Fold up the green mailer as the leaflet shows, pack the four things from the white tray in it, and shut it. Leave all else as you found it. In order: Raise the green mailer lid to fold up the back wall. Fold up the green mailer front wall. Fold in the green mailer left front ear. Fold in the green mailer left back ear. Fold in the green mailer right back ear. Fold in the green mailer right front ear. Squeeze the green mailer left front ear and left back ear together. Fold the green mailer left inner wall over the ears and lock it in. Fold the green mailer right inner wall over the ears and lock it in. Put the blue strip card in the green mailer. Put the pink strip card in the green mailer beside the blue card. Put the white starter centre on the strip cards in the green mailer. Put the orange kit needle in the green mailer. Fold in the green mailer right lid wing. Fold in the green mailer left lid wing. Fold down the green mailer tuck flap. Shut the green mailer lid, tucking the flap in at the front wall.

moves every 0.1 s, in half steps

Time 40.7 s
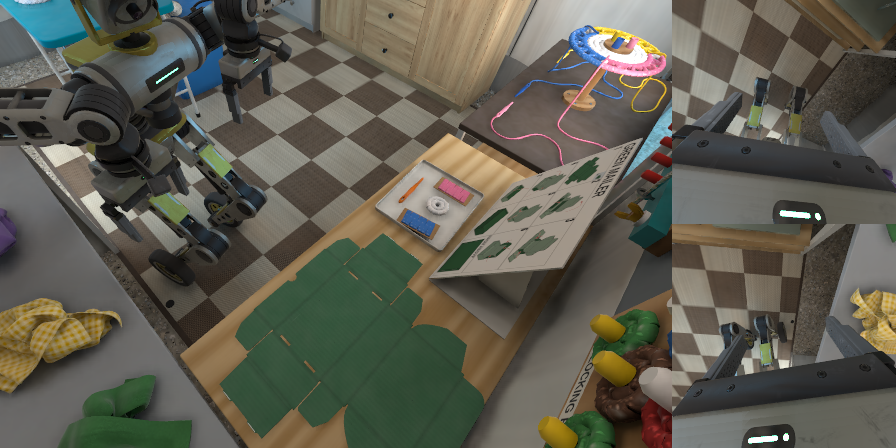C555 R429628341500600500455500411110e357573334 L461622415500600500456500410110e482578484

hold
R500494500 L500494500
R500480500e500482500 L500480500e500482500
R500464500e500464500 L500464500e500464500
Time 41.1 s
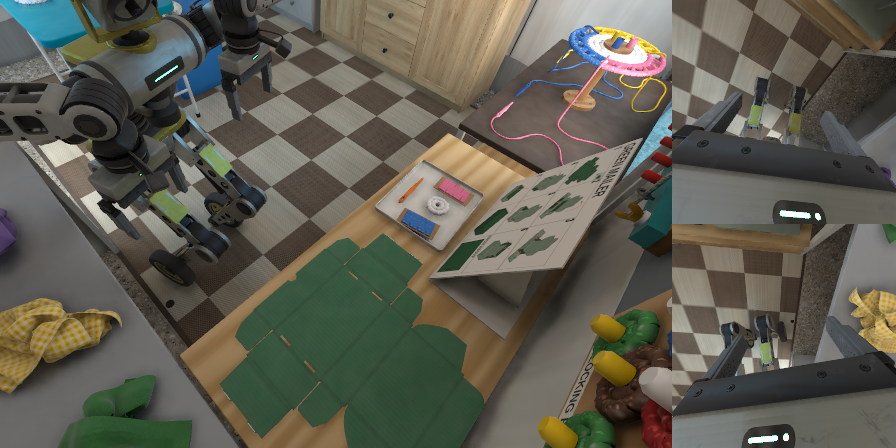C555 R429624341500600500455500411110e357571334 L462618415500600500456500410110e482577483

R500456500e500456500 L500456500e500456500
R500458500e500458500 L500458500e500458500
R500464500e500460500 L500464500e502460500
R500478500e500472498 L500478500e502474500
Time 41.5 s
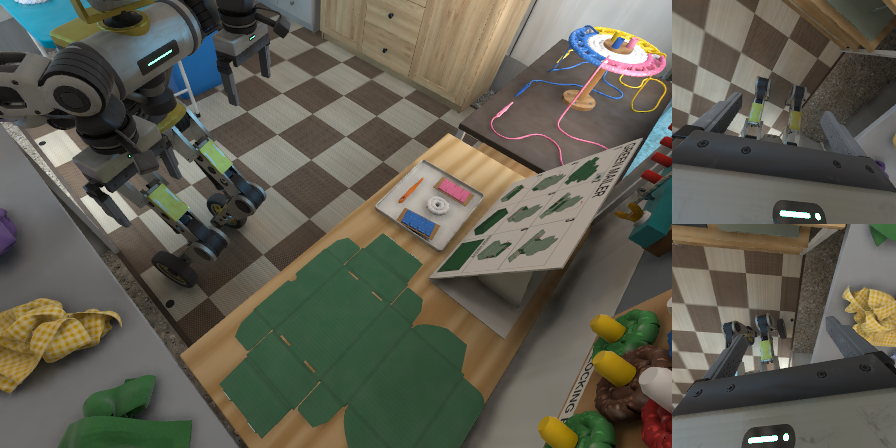C555 R429616341500600500455500411110e357562334 L461610415500600500456500410110e482567483

L500494500
R500502500
L500500500
hold
hold
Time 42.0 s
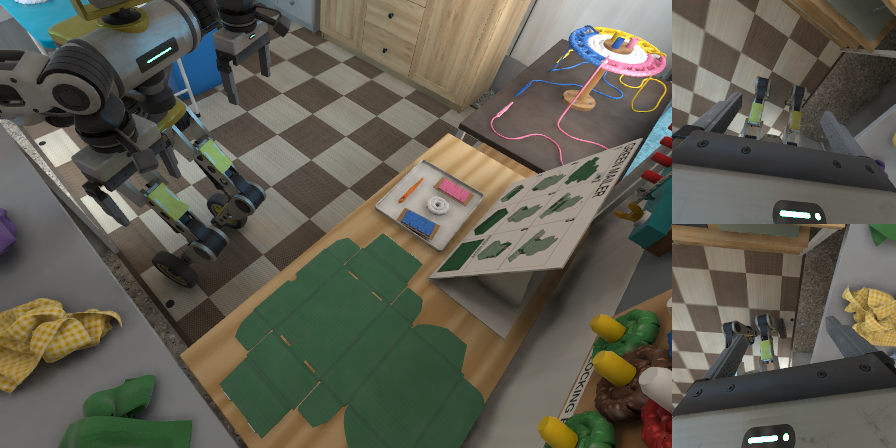C555 R429616341500600500455500411110e357561334 L461609415500600500456500410110e482566483

B500500496
B500500483
B500500465
R498500498 B500500450
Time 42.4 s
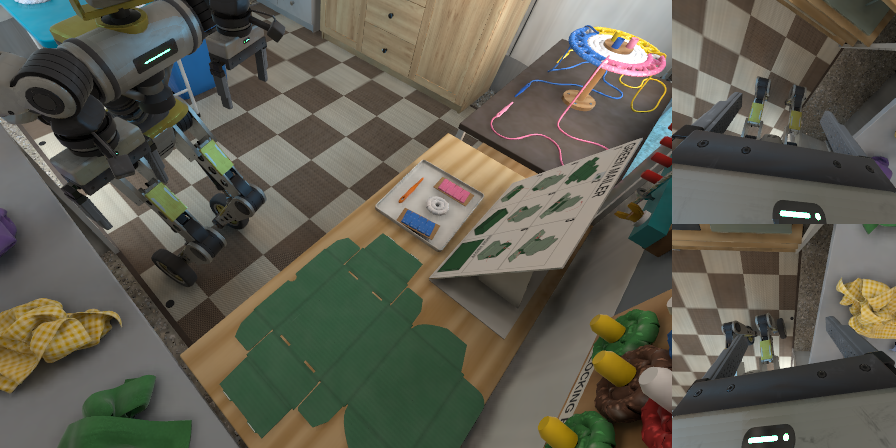C555 R421616338500600500449500414110e351561335 L459609410500600500449500414110e484566478

L498500498 B500500441
R498500500 B500500439
R498500500 B500500442
B500500451
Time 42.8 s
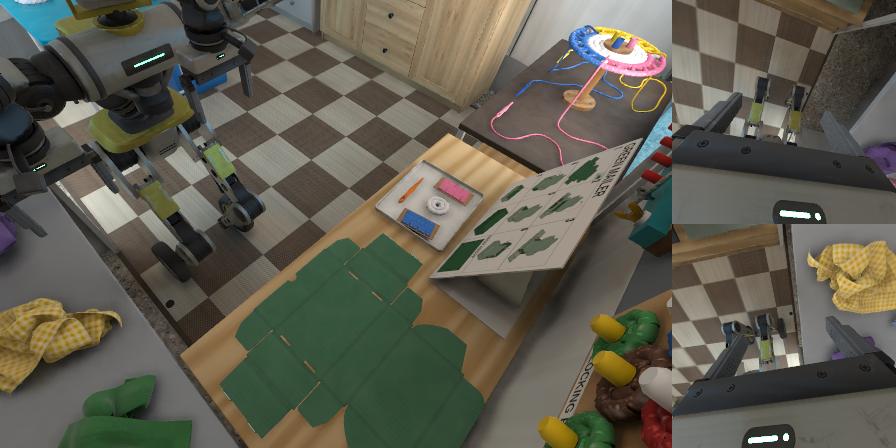C555 R400616333500600500434500425110e330561343 L450609396500600500434500425110e487566459

B500500465
B500500483
R502500500 B505500496
R504500500 L502500502 B515500501
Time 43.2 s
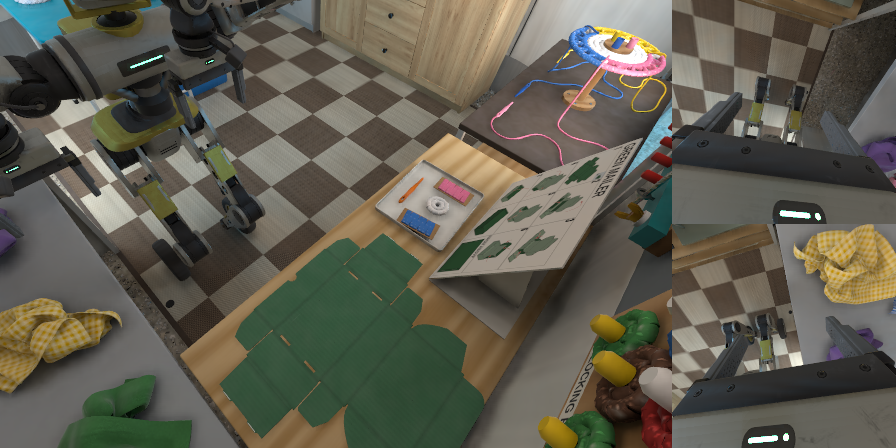C555 R394616332500600500431500428110e324561346 L448609393500600500431500428110e488566451

B529500501
B542500500
B552500500
B557500500
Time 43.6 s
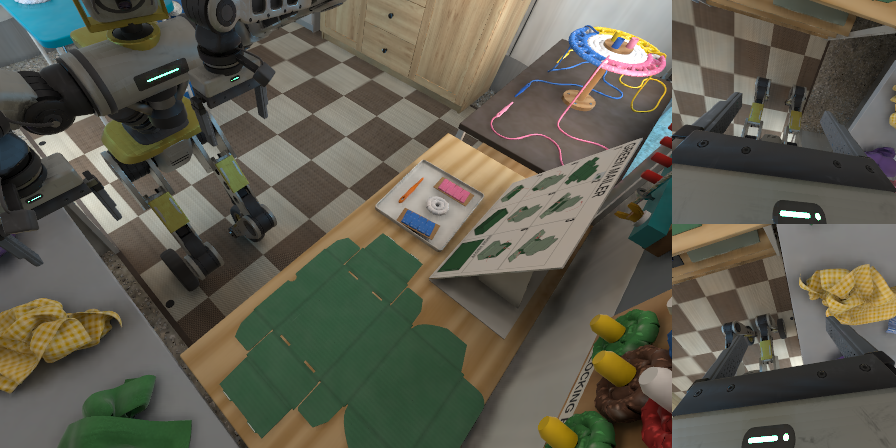C555 R410616318500600500431500428110e337561334 L463609379500600500431500428110e501566440

R500500500 B560500500
B559500499
B555500499
B547500500
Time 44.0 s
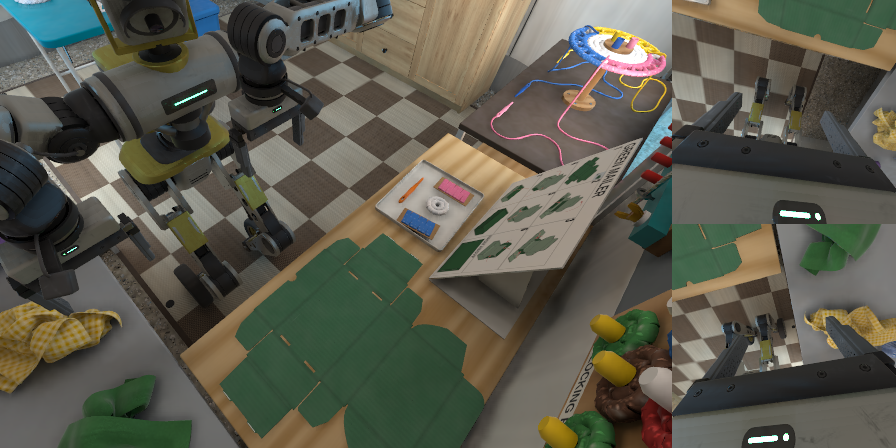C555 R428616300500600500431500428110e355561316 L482610361500600500431500428110e520566422

B537500500
B524500500
B510500500
L498498502
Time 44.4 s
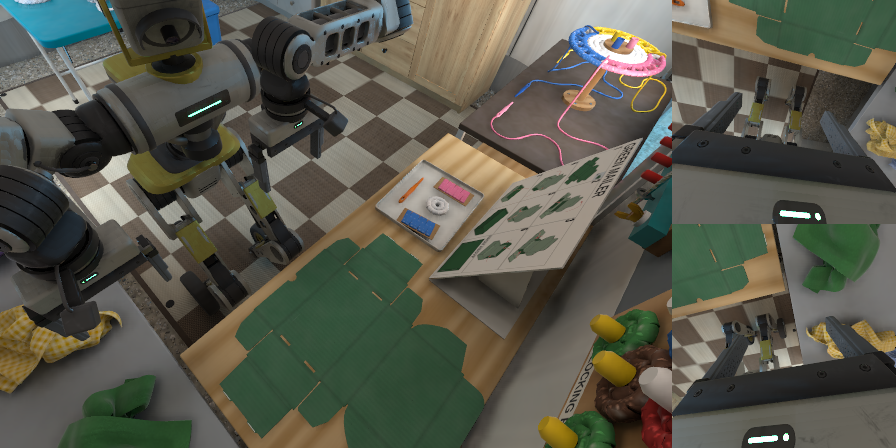C555 R435616294500600500431500428110e364561308 L488610355500600500431500428110e528566414

hold
hold
hold
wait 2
L498500500
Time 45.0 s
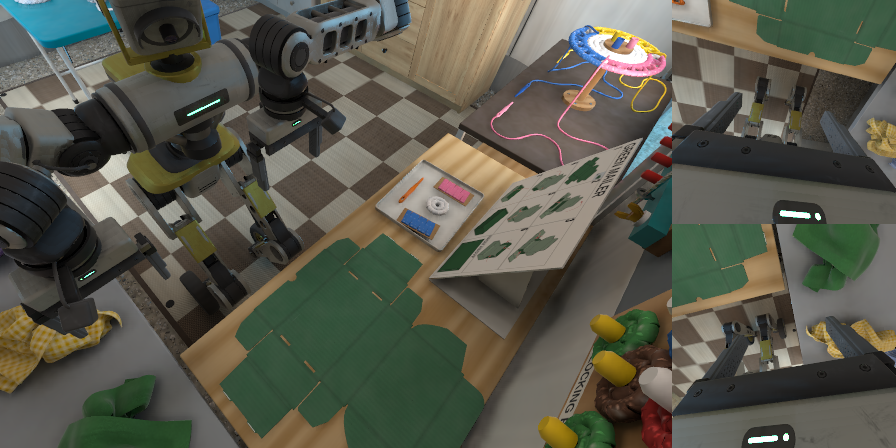C555 R434616294500600500431500428110e363561309 L488609355500600500431500428110e528566414

L494502500500500504500
L484502498498502510500
L476504498498502516500e506508502
L468504496498502522500e506508502
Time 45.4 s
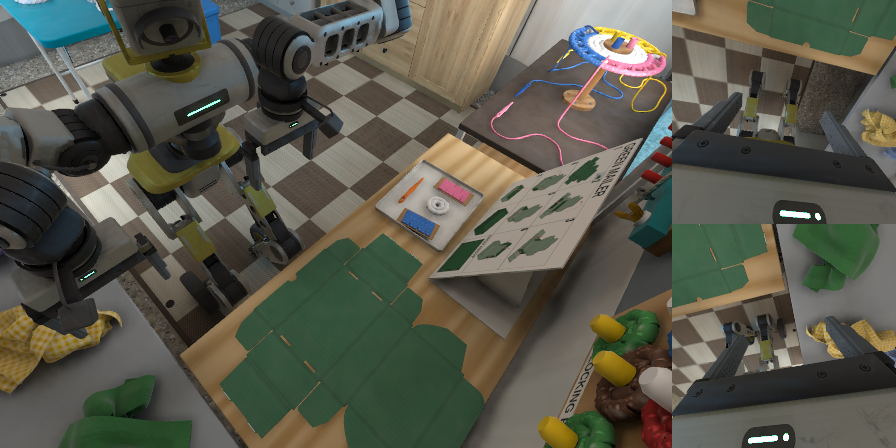C555 R434616294500600500431500428110e364561308 L484610355491600499430493429110e529567414

L458502496498502528500e508512502
L450498496496502534500e510516502
L444494496496500538500e512518502
L438488494496498544500e514522502
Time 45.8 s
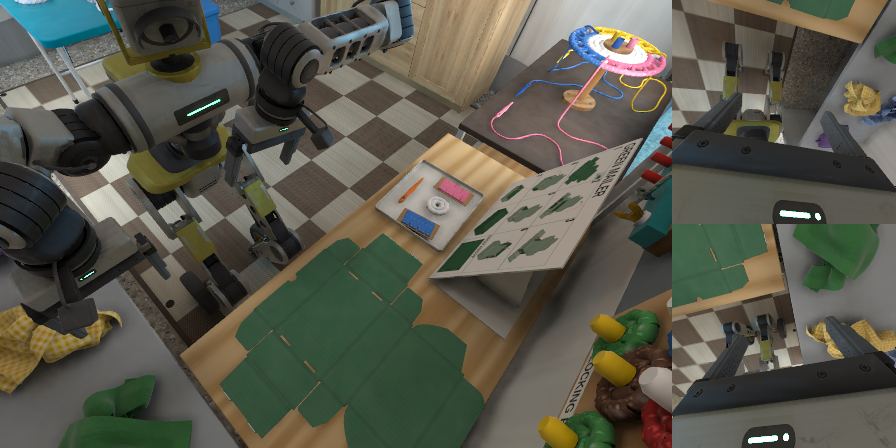C555 R434616294500600500431500428110e364561308 L472609354465594497435473429110e531570414

L432478492496498550500e514524504
L432466492496496554500e514528504
L434454490496492558500e516530506
L438442484496488562500e518532508
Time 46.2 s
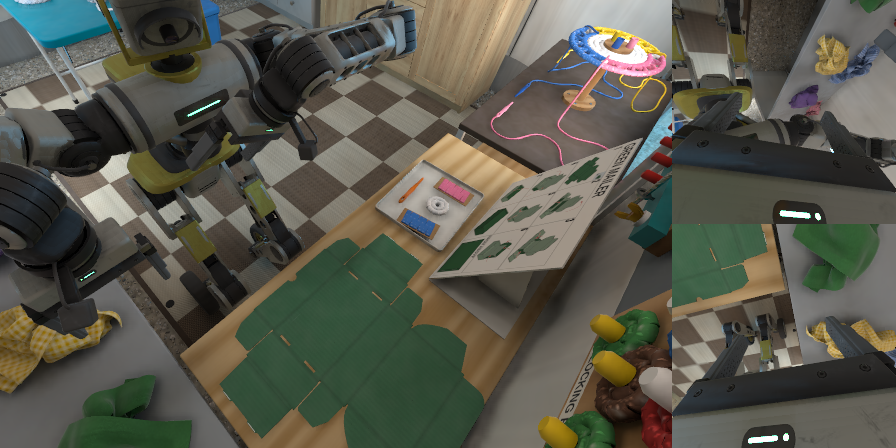C555 R434616294500600500431500428110e364561308 L459602352434574493452450428110e534576415

L446430480498484566500e518538506
L460418474502480570500e518538510
L478408468504474572500e516536512
L498406460508470572500e516540512
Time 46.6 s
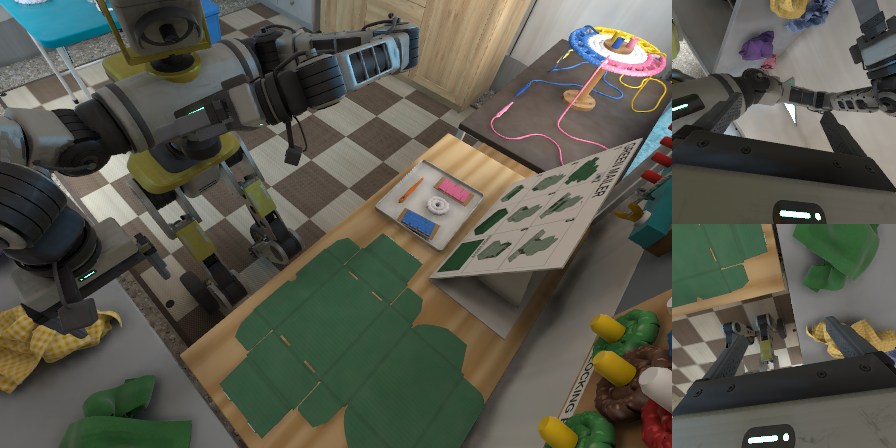C555 R434616294500600500431500428110e364561308 L450582345406526477501436423110e537584417

L522408450512466574500e516546512
L546414442516460574500e514548512
L570428436522456572500e514548518
L590450430530456570500e512546518
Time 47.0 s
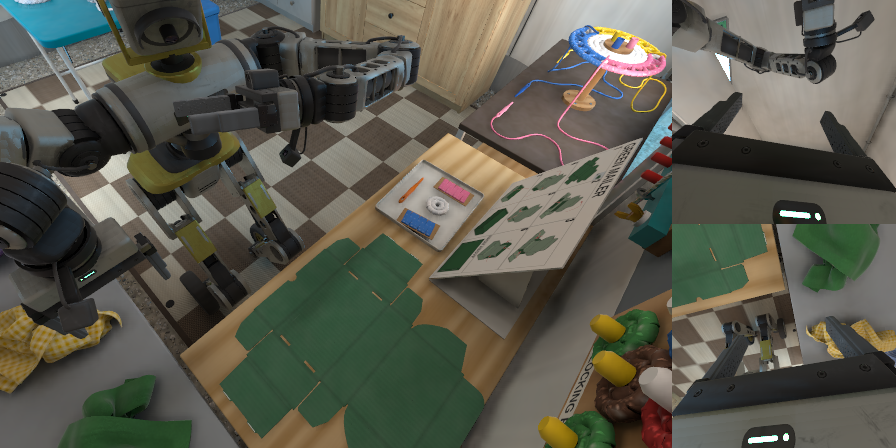C555 R434616294500600500431500428110e364561308 L459566334413485453549458423110e541594420

L610478426538454570500e510548518
L622510426546452568500e510546524
L628542430554454566500
L630576436564456566500
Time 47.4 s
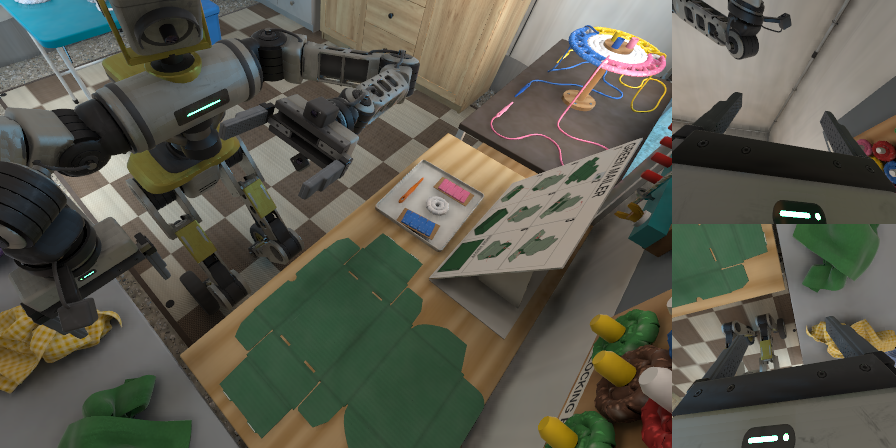C555 R434616294500600500431500428110e364561308 L489569316454473415581526448110e543603425

L626608444572458570500e502534514
L618634456580460576500e502532512
L608656468586460586500e500522504
L598662482586456596500e498506492
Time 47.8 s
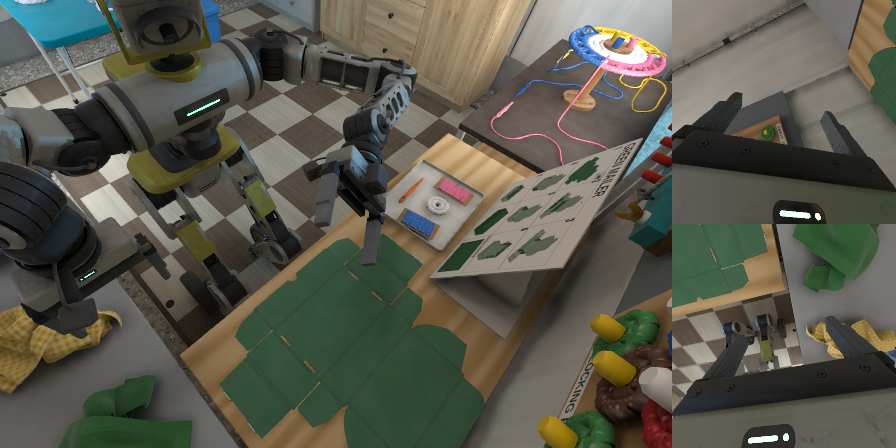C555 R434616294500600500431500428110e364561308 L514600307488516402551586508110e543609427

L582644496576450594500e498492486
L568620508564446586500e498484484
L558598514554444578500e496482478
L552582520548440570500e496480480
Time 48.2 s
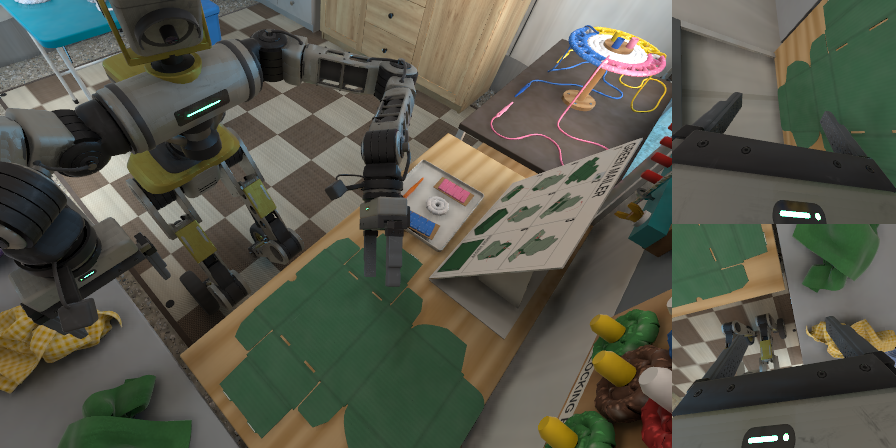C555 R434615294500600500431500428110e364561309 L529626309502558418478580556110e542607424

L546568524542436564500e496478478
Re502500500 L544558528538434558500e494480478
Re502500500 L540548532536434552500e494478478
L536538534532434546500e494480482
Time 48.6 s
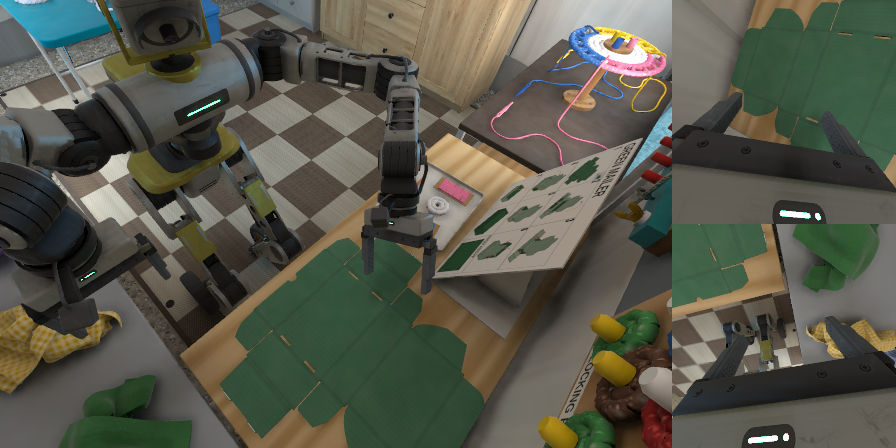C555 R434616294500600500431500428110e364561308 L538638315507581441423542548110e541603420

L530532536530434540500e494480484
L528526538528434536500e492476480
L524520538528436530500e492480486
L520514538526438526500e492480482
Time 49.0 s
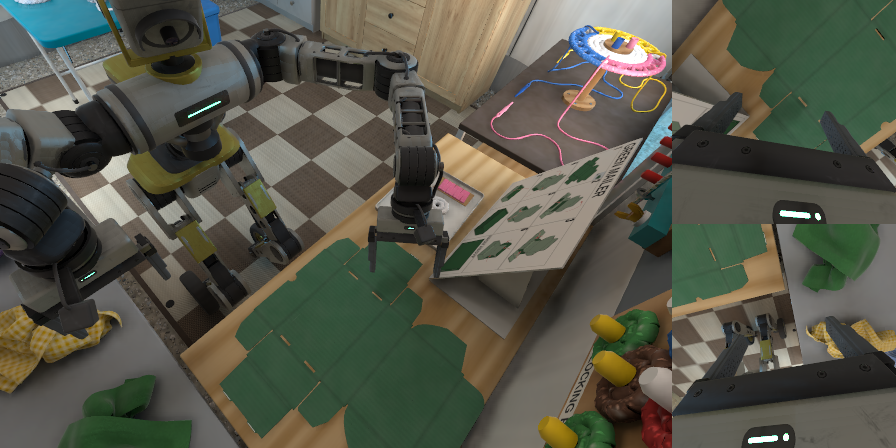C555 R434615294500600500431500428110e364561309 L544643324508593464401512508110e540598416

L518506536522440524500e494482488
L516506534520442520500e494488490
L512502532520446516500e492482488
L510498530518452514500e492482488
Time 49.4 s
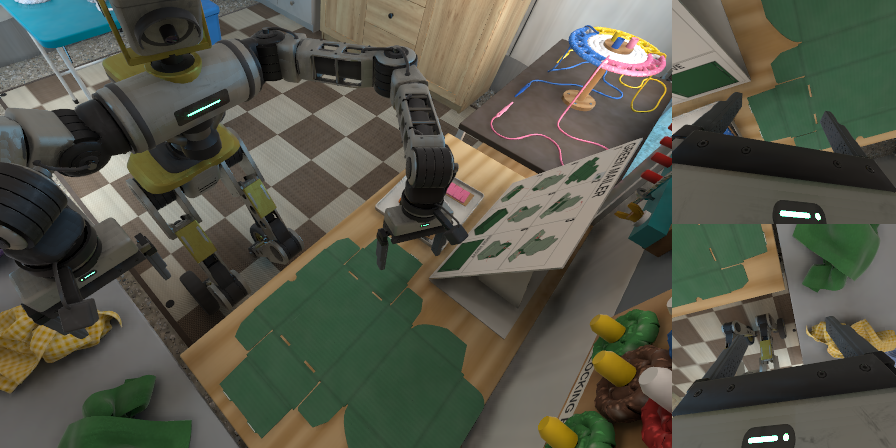C555 R434616294500600500431500428110e364561308 L547644331505598483406499466110e538594413

L508494528516456512500
L506494526514460510500
L506494520512464506500
L504494518512470504500
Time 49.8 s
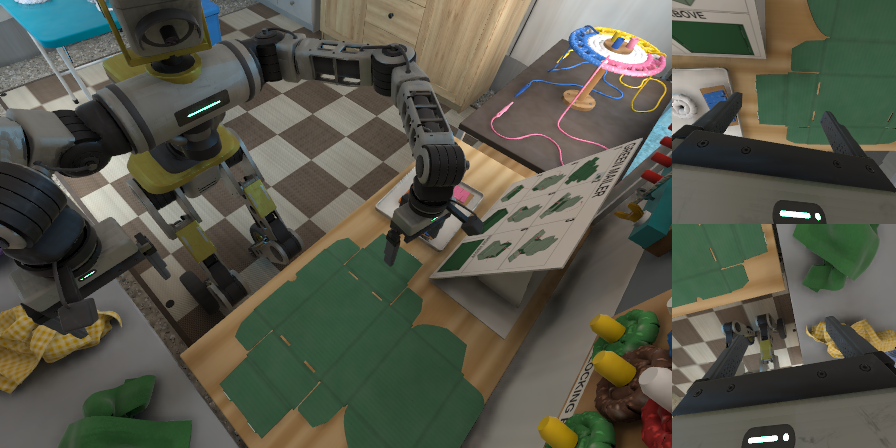C555 R434616294500600500431500428110e364561309 L549643337502600494420498440110e537593412

L502494516510476504500e496488494
L502496512508480504500e496488496
L502496508506484502500
L502498506504490502500
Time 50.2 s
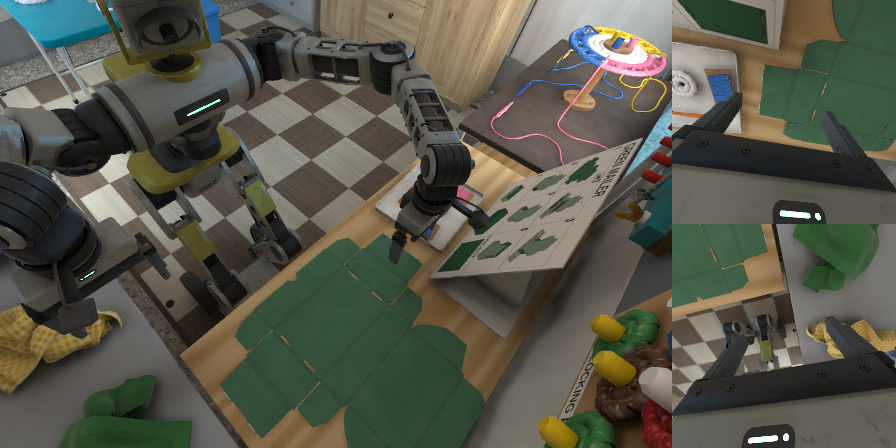C555 R434616294500600500431500428110e364561308 L549642339501600500430500429110e536591410

hold
L500500500500498500500
L500500500
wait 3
R498500498500502500500
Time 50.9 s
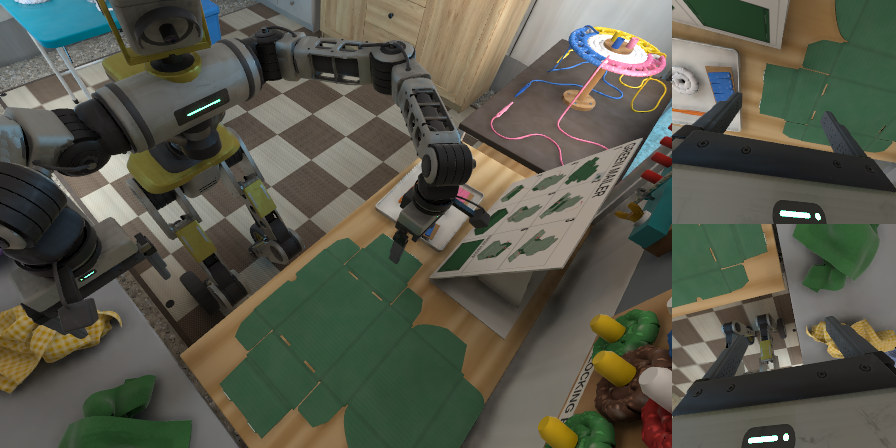C555 R434616294500600500431500428110e364561308 L549642339500600500431500428110e536591410

R496498496500504498500
R492496492502508496500
R486496486502514494500
R484496482502518492500e476510506
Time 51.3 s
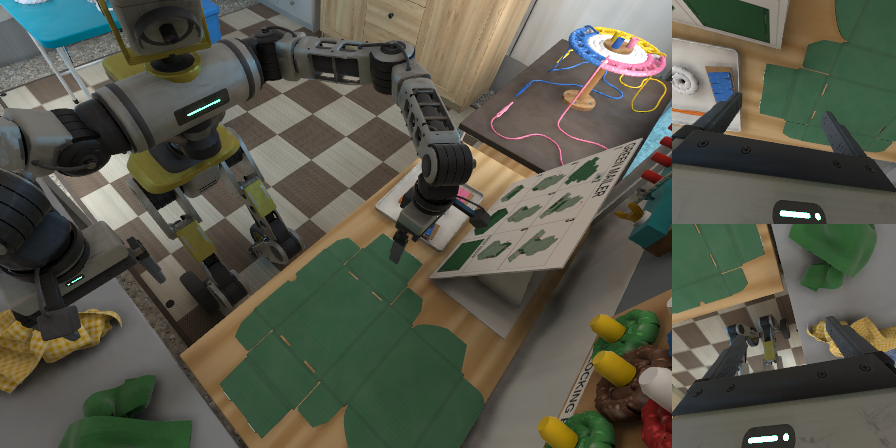C555 R433615292503600501426502433110e361563309 L549642339500600500431500428110e536590410

R480494480504520490500e472512510
R478494480506524490500e468520508
R476496478506528488500e466526506
R474500476508528486500e462530506
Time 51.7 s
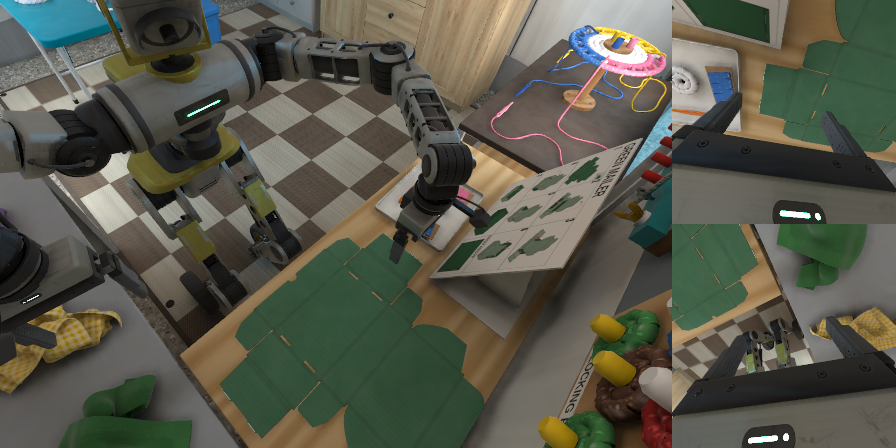C555 R428614288512599503415512448110e354567310 L549642339500600500431500428110e536591410

R472502476510530486500e462536504
R474506476512532484500e464544502
R478510478516532482500e466550502
R484514480518530482500e472554498
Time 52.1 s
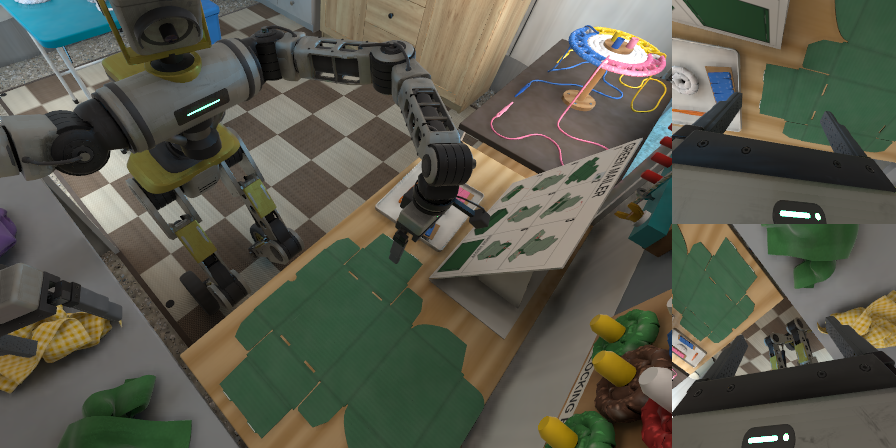C555 R422615283526596509408527471110e345577311 L549642339500600500431500428110e536591410

R490516482520530482500e478558494
R496520486524528484500e482562492
R506524488526526484500e492560488
R516528490526524484500e500562484
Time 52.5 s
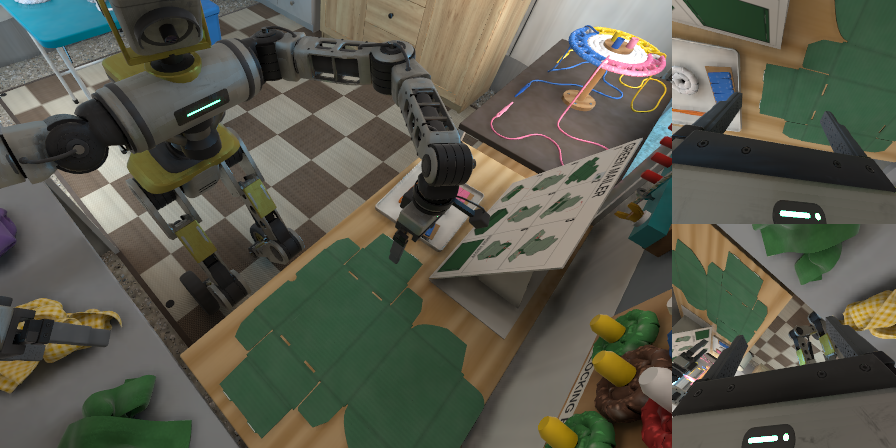C555 R421620279541589518409542498110e342590309 L549642339500600500431500428110e536591410

R524530492528522488500e510568476
R532534490528520492500e522564470
R542536490528518498500e532562468
R550536494528516502500e544554466 Le498496500
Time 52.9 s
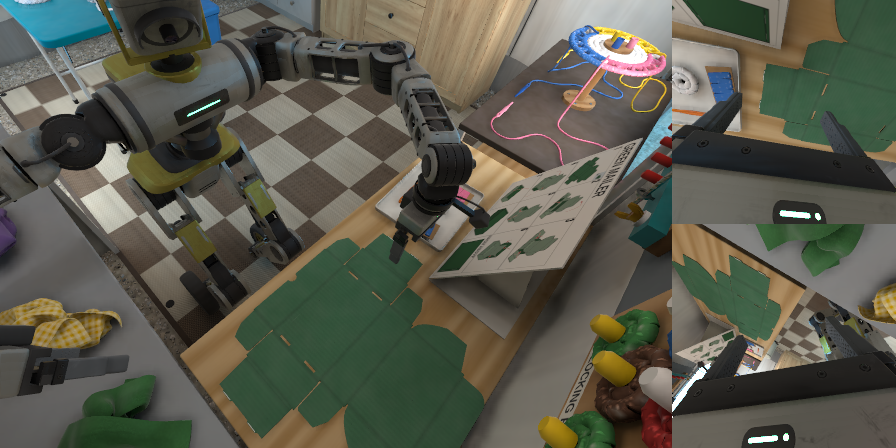C555 R427626277550582527414547519110e346605303 L549642339500600500431500428110e536590410

R560532500526514504500e552540464
R570524504526512508500e562534462
R574520510520506512500e570520462
R572514514514504516500e574508464
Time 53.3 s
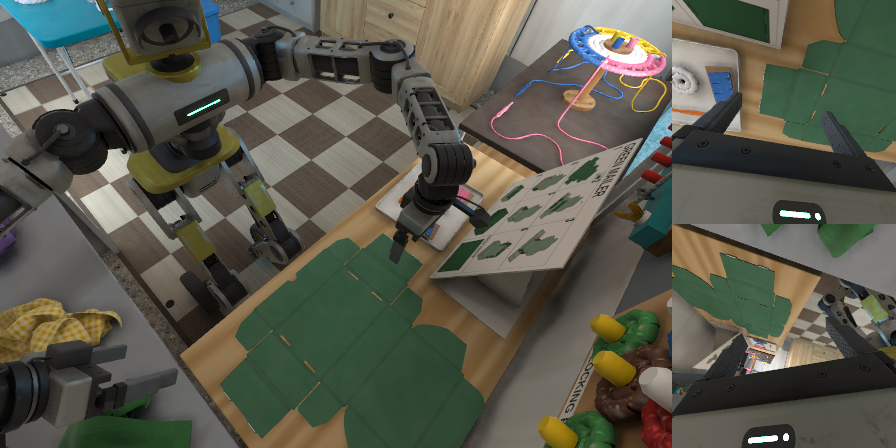C555 R441632277550577539414537536110e360612295 L549642339500600500431500428110e536590410

R572508514510504518500e570496470
R570506514506506520500e574484472
R564504510500508526500e572478478
R558500506496510528500e572470482
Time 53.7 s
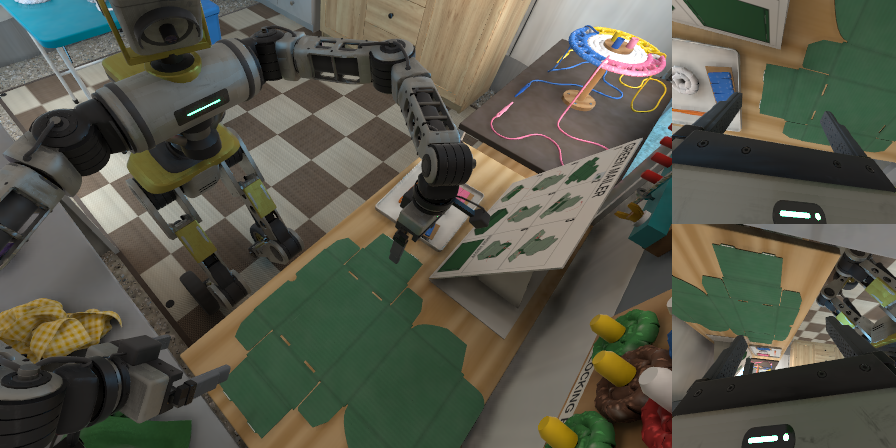C555 R458634281537583542411518542110e376609289 L549642339500600500431500428110e536590410

R552496502492512528500e570464486
R544494498488512528500e566458492 Le500500498
R538490494484514526500e558452498
R532484488480516526500e556452502
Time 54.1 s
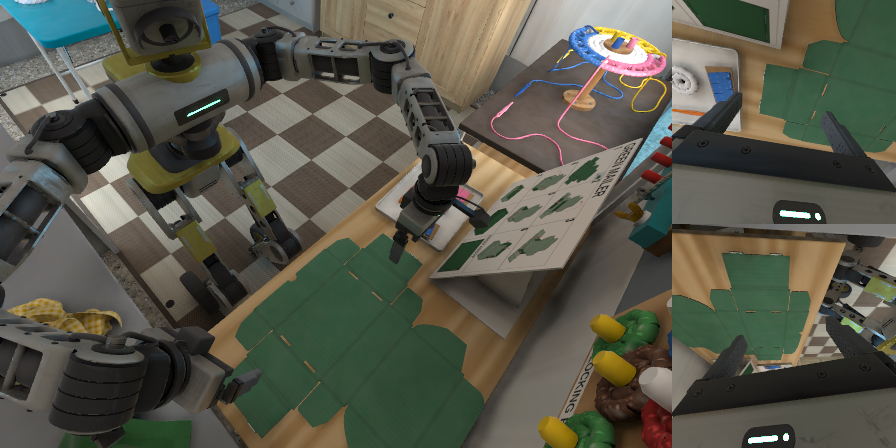C555 R468633280522592532413503550110e391600287 L549642339500600500431500428110e536590410

R524480484478516524500e548452506
R518480482478516520500e540452508
R514478482480518518500e536460510
R512476482480516516500e530464512
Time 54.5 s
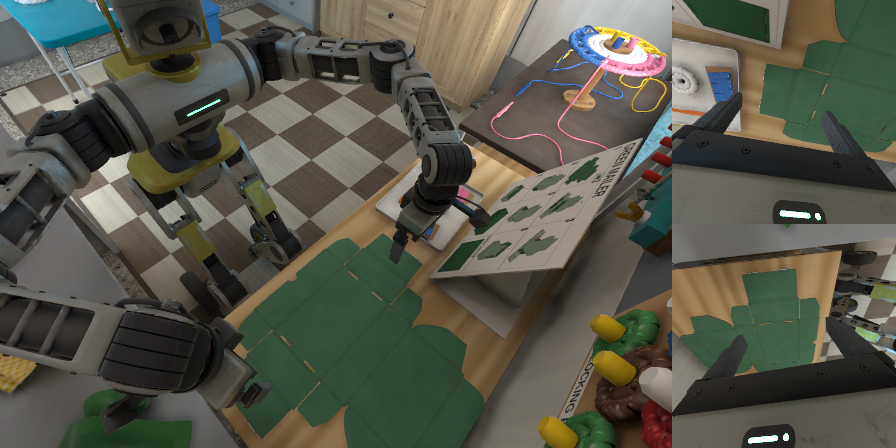C555 R473628276508599515421498561110e401590288 L549642339500600500431500428110e536590410

R508478484482514512500e526468510
R506480486484512510500e518474510
R502484488486510506500e512476508
R502488492492506504500
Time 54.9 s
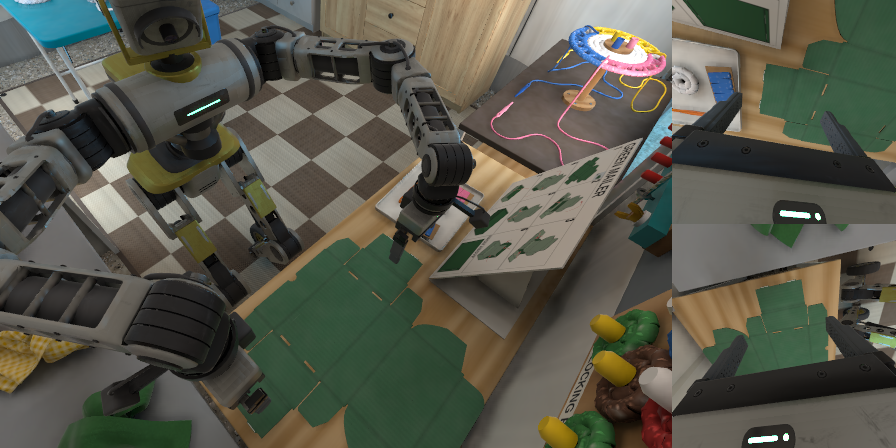C555 R474624273501600502427500568110e405584291 L549642339500600500431500428110e536590410

R502492496496504502500
hold
R500500500
hold
hold
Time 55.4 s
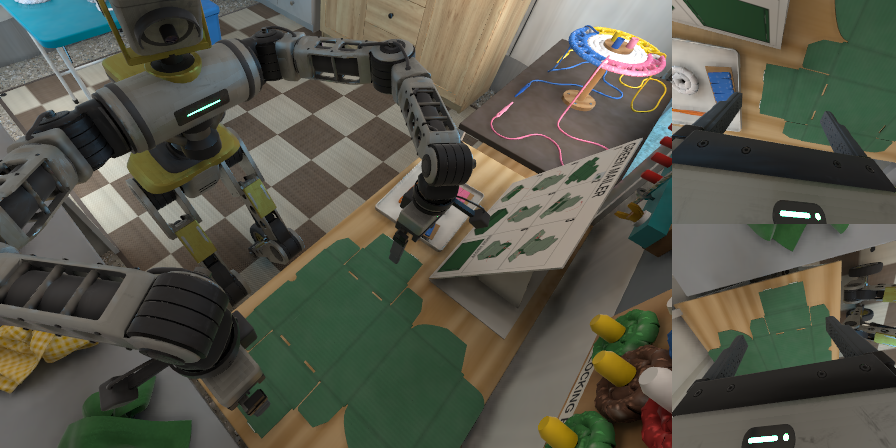C555 R474623273500600500428500570110e406583291 L549642339500600500431500428110e536590410

R504510496500500500460 L502504498500500500460
R508524490500500500460 L506510498500500500460
R514544482500500502460 L512520494500500500460
R522560476500500500460 L518528492500500500460
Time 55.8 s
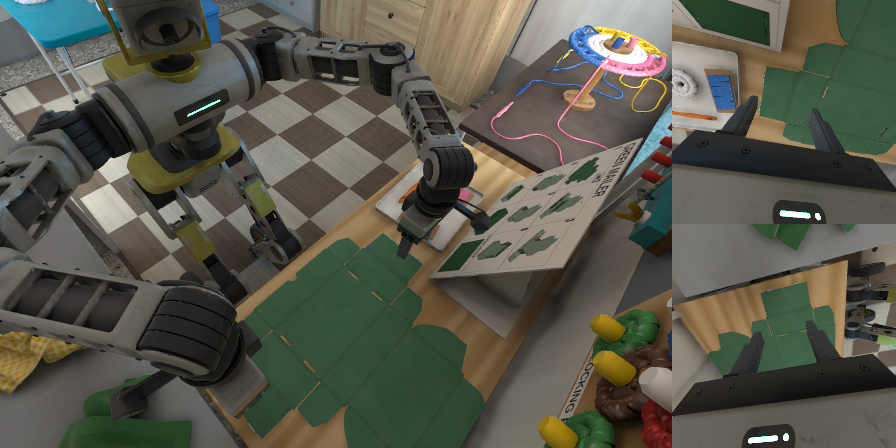C555 R476628270500600500428500570059e408585291 L551644339500600500431500428059e536591409

R528574470500500500460 L524540488500500500460
R530582466500500500469 L528548486500500500470
R530584466 L530550484
R530584466 L532548484
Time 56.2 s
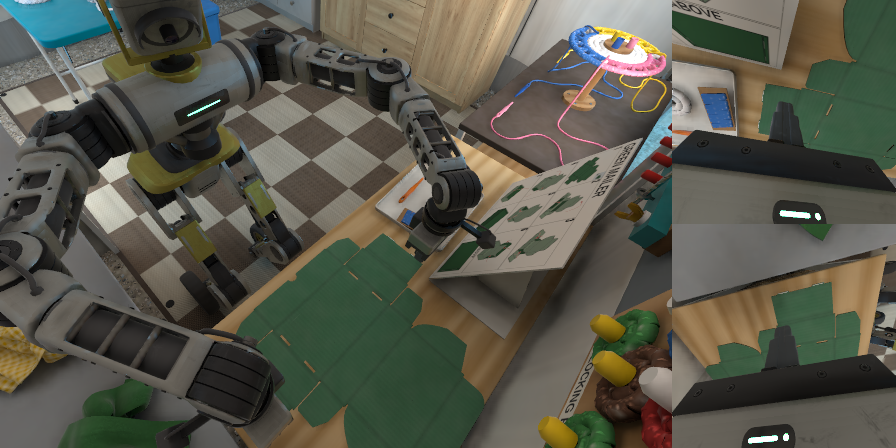C555 R482644264500600501428499570000e416593291 L556653336500600500431500428000e534597404

R528578468 L526540486
R524566472 L520532490
R516544482 L514520494
R510526490498498500500 L508510496
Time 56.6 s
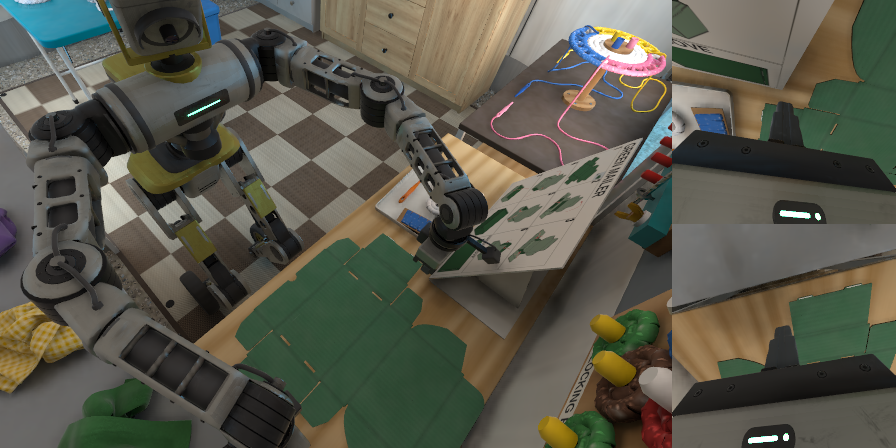C555 R487660258500600501428499570000e426601294 L561661333500600500431500428000e531602399

R504512494 L502504498
R502504498
L502502500
hold
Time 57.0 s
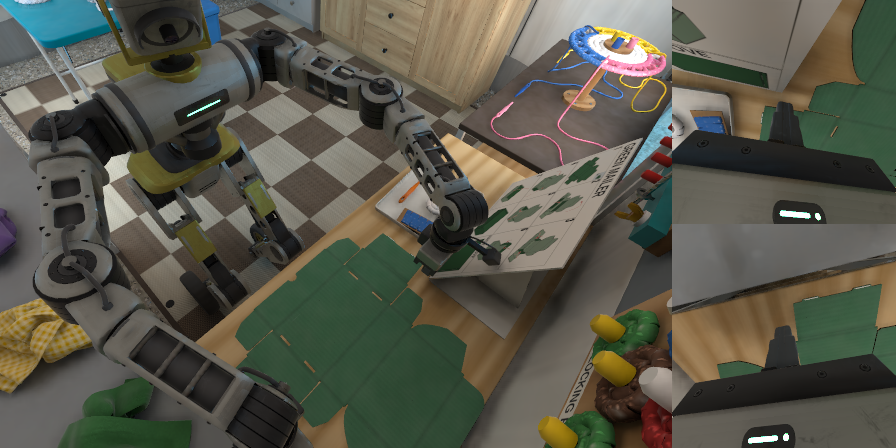C555 R488662257500600500427500569000e427602295 L562662333500600500431500428000e531603398

L500500500
R500500498
hold
hold
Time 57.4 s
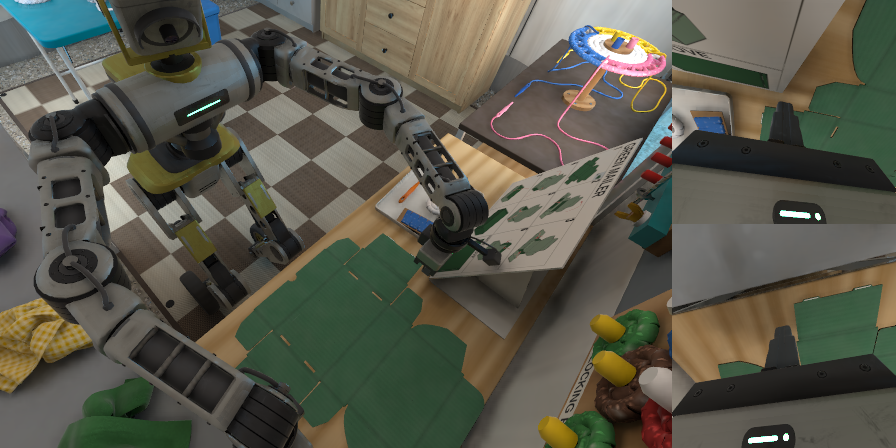C555 R488662257500600500428500569000e427603295 L562662333500600500431500428000e531603398

R500508502 L500508500
R498518502 L498518500
R498532500 L498532500
R498538500 L498538502
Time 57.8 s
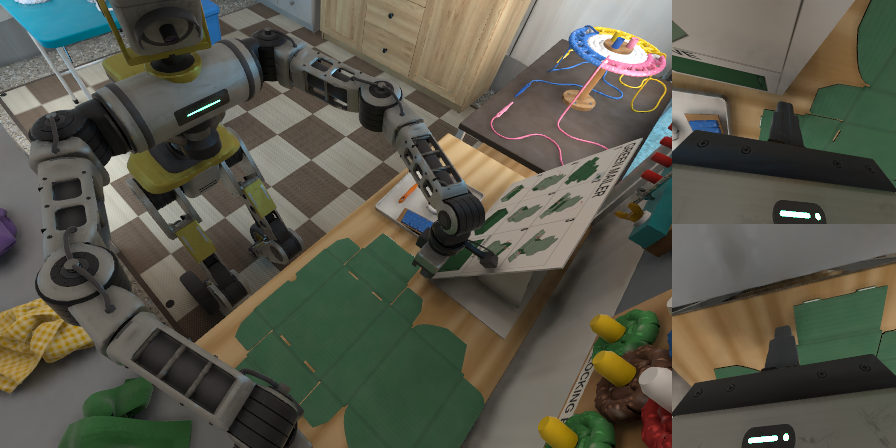C555 R488666257499600500428500569000e427604295 L561666333500600500431500428000e531605398

R498532500 L498534500
R496522502 L498522502
R492510508 L490510508
R484504516 L484506518
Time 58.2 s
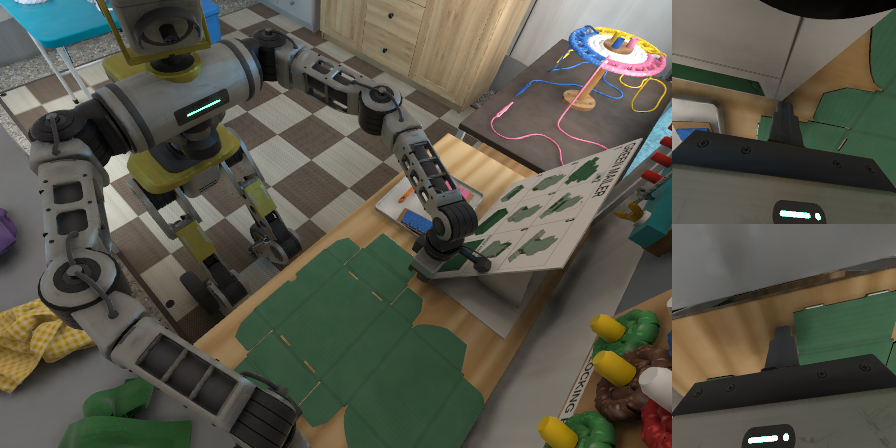C555 R487671257500600499428500569000e425606294 L561670334501600500431500428000e532607400

R472506528 L472506528e528486542
R462506536e440488476 L462506536
R458506540 L456506540
R458506540 L458506540
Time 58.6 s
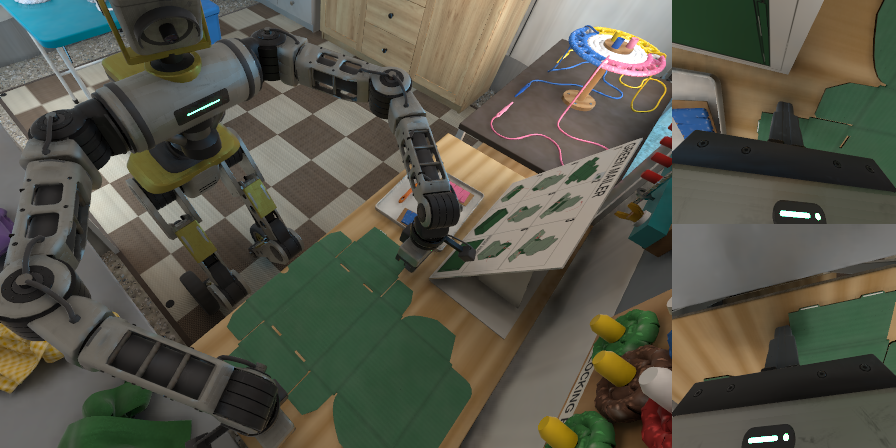C555 R480671264500600499428501569000e414604289 L554670340501600500431500428000e538603410

R458506540 L458506540
R460506538 L460506538
R466506530502500502500 L468506532
R476506522 L478506522
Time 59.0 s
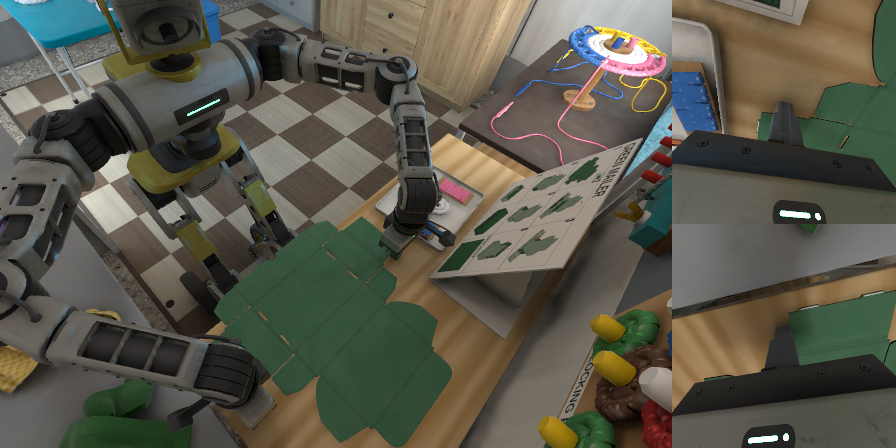C555 R473671271501600499428501569000e403603287 L546670347501600499431500428000e541602419

R486506514 L486506514
R492506508 L490506508
hold
L496506504
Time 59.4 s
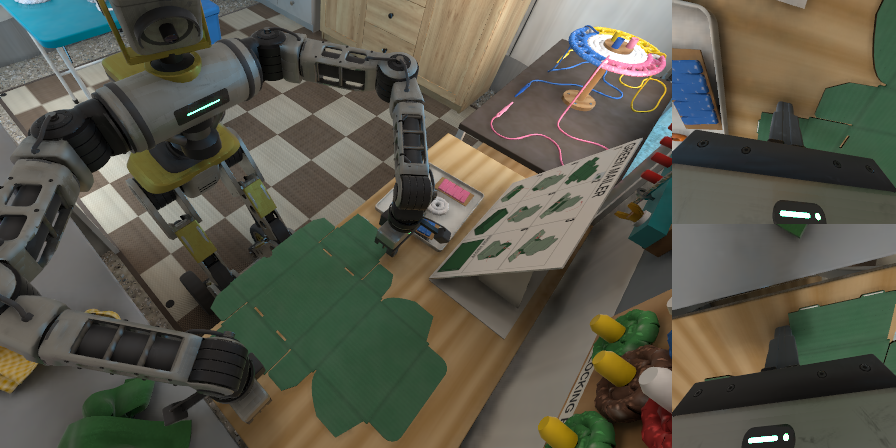C555 R471671273501600499428501569000e402603287 L545670349501600499431500428000e541602420

hold
hold
R502498498504500498500 L498494502
R510488494506500494500 L498482500
R522472484508500486500 L496468496498500500500
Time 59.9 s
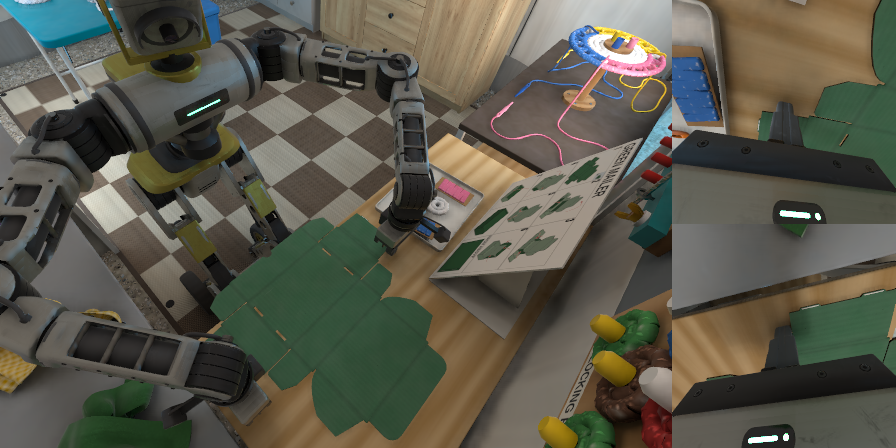C555 R472670272503600502428501569000e401603287 L544669349500600500431500428000e541601420

R530464478510500478500 L484464496496500496500
R530472482514502474500 L458476496492500492500
R528482488516502472500 L434492496490500488500
R526490490518504472500 L418500498488500486500
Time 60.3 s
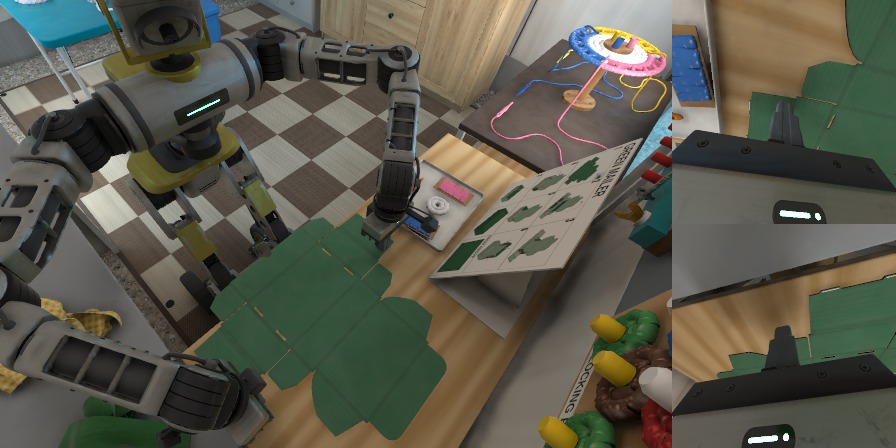C555 R479664268521597512429507570000e399604287 L536664349506600495431500428000e542598422

R526494492518504472500 L408500498486500486500e498484498
R524498496518504474500 L404500498484500486500e494484484
R522498496518506474500 L404502498484500484500e490488470
R522498494516506472500 L406502498484500484500
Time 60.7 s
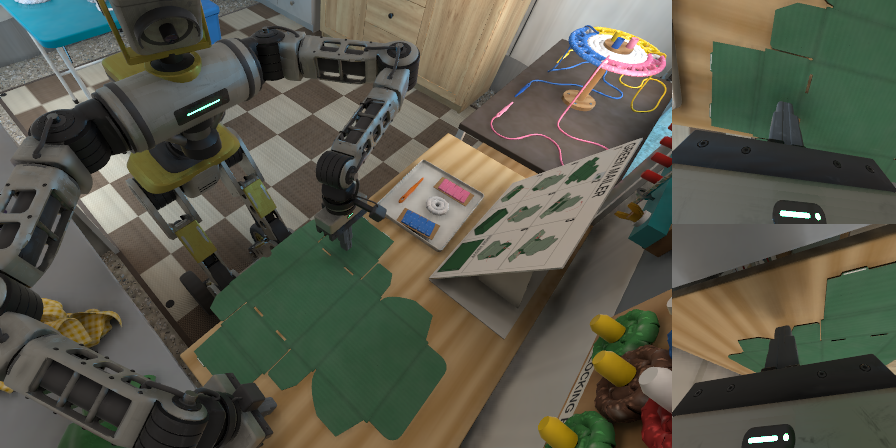C555 R484662267541588523434511574000e397609287 L515664348518597483430500428000e540595419

R522498494516504472500 L406500498486500484500
R522496496518504472500 L404500498486500486500
R522496494518504472500 L406500498484500486500
R522496494518506474500 L412500498486498486500
